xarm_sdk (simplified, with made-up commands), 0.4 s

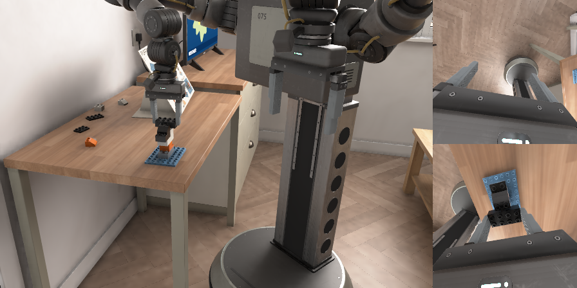R 384 -195 117, -1 0 -100, 65 -76 0, 62. L 459 371 307, 0 0 -100, 0 -100 0, 110. Base. Camera 952 759 516, -58 -72 -40, -79 62 2
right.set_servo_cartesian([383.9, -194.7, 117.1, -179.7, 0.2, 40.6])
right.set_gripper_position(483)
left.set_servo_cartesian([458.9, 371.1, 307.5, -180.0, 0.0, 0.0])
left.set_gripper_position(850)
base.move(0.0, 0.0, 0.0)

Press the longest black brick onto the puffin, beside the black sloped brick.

right.set_servo_cartesian([384.5, -194.2, 110.4, -179.8, 0.2, 40.6])
right.set_gripper_position(405)
left.set_servo_cartesian([459.2, 371.1, 307.6, -180.0, 0.0, 0.1])
base.move(-0.3, 0.0, 0.0)
